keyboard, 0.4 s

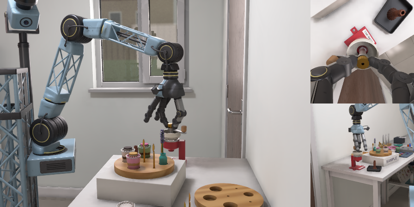R 59 247 1222, 0 100 1, -69 -1 73, 19, tips 0 -21 175, 30 112 167, 0 21 178, -30 112 167. Camera 417, 0 14 99, 100 1 0

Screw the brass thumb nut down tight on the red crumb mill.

> w1 e31 x15 index 0 -10 6 ring 0 -10 6
